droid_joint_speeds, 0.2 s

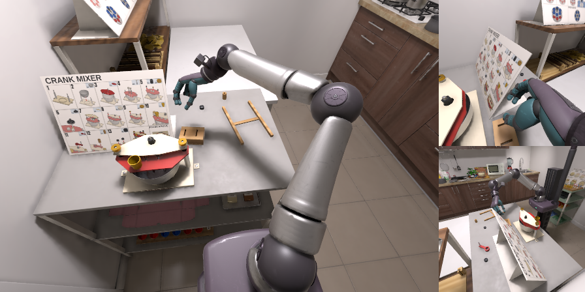R joints 30 57 71 70 -11 57 -14, 598 217 171, -39 39 -83, 71 71 0, 28, tips 15 25 124, 24 68 125, 6 68 125, -10 40 66, -22 39 59. Torso joints 615. Base. Camera 18 145 634, 62 -7 -78, -11 -99 0

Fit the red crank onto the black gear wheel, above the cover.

[-0.30, 0.35, -0.18, -0.58, -0.06, -0.23, 0.35, 0.71, 0.000, 0.000, 0.000, 0.000, 0.000, 0.000, 0.000, 0.000, 0.000, 0.000, 0.000, 0.000, 0.000, 0.000, 0.000, 0.002, 0.000, 0.000, 0.00]
